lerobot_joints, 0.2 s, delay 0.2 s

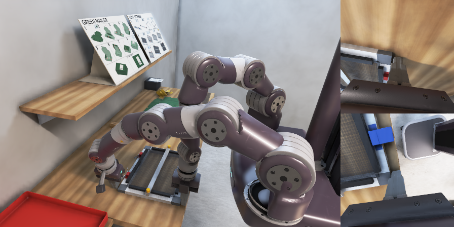R joints -40 48 23 113 -1 -4 -49, 291 4 19, 0 1 -100, -100 0 0, 0. L joints -12 68 28 38 28 46 -97, 570 7 23, -1 -34 -94, 100 1 -1, 0. Torso joints 826. Base. Camera 208 625 681, 21 -87 -44, -97 -26 4
{"right_j1.pos": -40.0, "right_j2.pos": 48.0, "right_j3.pos": 22.6, "right_j4.pos": 112.9, "right_j5.pos": -1.0, "right_j6.pos": -4.1, "right_j7.pos": -48.9, "right_grip.pos": 0, "left_j1.pos": -11.9, "left_j2.pos": 67.9, "left_j3.pos": 28.0, "left_j4.pos": 38.0, "left_j5.pos": 27.6, "left_j6.pos": 45.6, "left_j7.pos": -97.0, "left_grip.pos": 0, "t1.pos": 826.0, "forward.pos": 0.0, "left.pos": 0.0, "turn_left.pos": 0.0}

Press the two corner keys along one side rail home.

{"right_j1.pos": -40.0, "right_j2.pos": 48.6, "right_j3.pos": 22.8, "right_j4.pos": 112.4, "right_j5.pos": -1.0, "right_j6.pos": -4.5, "right_j7.pos": -48.8, "right_grip.pos": 0, "left_j1.pos": -11.9, "left_j2.pos": 68.9, "left_j3.pos": 27.7, "left_j4.pos": 37.4, "left_j5.pos": 27.6, "left_j6.pos": 45.7, "left_j7.pos": -97.5, "left_grip.pos": 0, "t1.pos": 826.0, "forward.pos": -0.1, "left.pos": 0.1, "turn_left.pos": 0.0}
